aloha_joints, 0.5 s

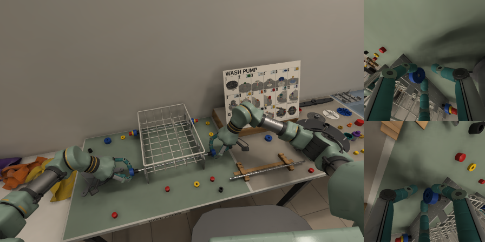R joints 71 21 -71 88 -126 101 110, 516 -2 906, -7 37 -93, -18 91 38, 35, tips 0 -25 147, 23 13 147, -23 13 147. L joints 74 82 -89 97 -78 68 78, 434 404 902, 20 -56 -81, -5 81 -58, 34, tips 0 25 147, 22 -13 146, -22 -12 147. Torso joints 365. Base. Camera 42 176 1571, 72 -3 -69, -6 -100 -2
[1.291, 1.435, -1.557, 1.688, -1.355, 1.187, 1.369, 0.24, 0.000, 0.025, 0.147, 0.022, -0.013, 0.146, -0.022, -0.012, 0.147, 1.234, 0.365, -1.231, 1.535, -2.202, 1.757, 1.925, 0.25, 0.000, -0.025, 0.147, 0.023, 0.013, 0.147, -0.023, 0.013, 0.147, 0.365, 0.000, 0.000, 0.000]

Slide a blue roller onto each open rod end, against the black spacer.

[1.259, 1.426, -1.550, 1.693, -1.280, 1.133, 1.353, 0.13, 0.000, 0.025, 0.146, 0.011, -0.012, 0.144, -0.011, -0.011, 0.143, 1.202, 0.351, -1.199, 1.532, -2.185, 1.722, 1.932, 0.14, 0.000, -0.025, 0.147, 0.009, 0.011, 0.142, -0.010, 0.011, 0.143, 0.365, 0.000, 0.000, 0.000]
